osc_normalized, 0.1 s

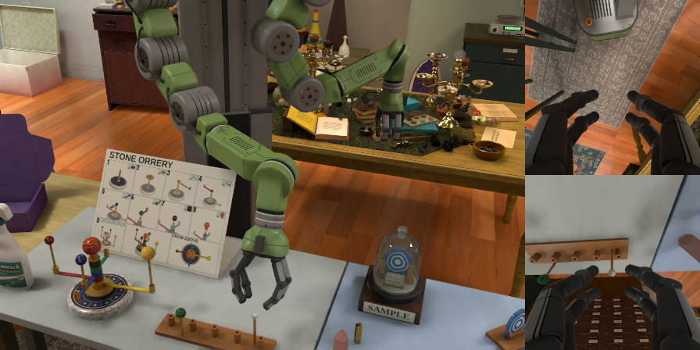R 594 -38 122, 35 -22 -91, 53 85 0, 37, tips 19 -27 146, 18 26 147, -18 27 147, -18 -26 147. L 23 480 194, 0 0 -100, -98 18 0, 40, tips 18 28 147, 18 -28 147, -18 -28 147, -18 28 146. Base. Camera 1429 -202 847, -87 18 -46, 20 98 0

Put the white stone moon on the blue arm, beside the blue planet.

[0.001, -0.002, -0.044, 0.000, 0.000, 0.000, 0.57, 0.000, 0.000, 0.000, 0.000, 0.000, 0.000, 0.000, 0.000, 0.000, 0.000, 0.000, 0.000, 0.000, 0.000, 0.000, 0.000, 0.000, 0.000, 0.36, 0.000, 0.000, 0.000, 0.000, 0.000, 0.000, 0.000, 0.000, 0.000, 0.000, 0.000, 0.000, 0.000, 0.000, 0.000]
